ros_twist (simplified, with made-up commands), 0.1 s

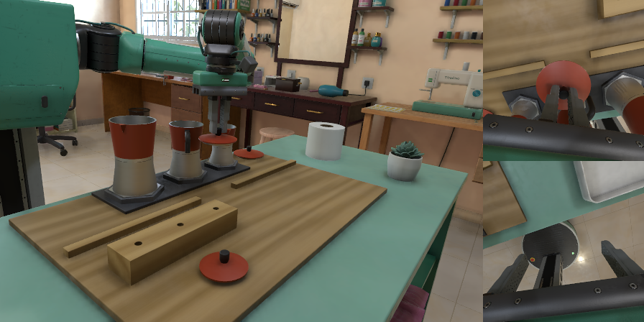R 380 -197 267, 1 0 -100, 0 -100 0, 110. L 509 332 168, 0 -1 -100, -22 -98 1, 14. Base. Camera 1099 -144 337, -69 65 -31, 67 74 6

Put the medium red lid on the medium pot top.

right_twist: {linear: {x: 0.000, y: 0.000, z: 0.000}, angular: {x: 0.00, y: 0.00, z: 0.00}}
right_gripper: {position: 0.110}
left_twist: {linear: {x: -0.120, y: -0.018, z: 0.167}, angular: {x: 0.00, y: 0.00, z: 0.00}}
left_gripper: {position: 0.009}
cmd_vel: {linear: {x: 0.000, y: 0.000}, angular: {z: 0.00}}
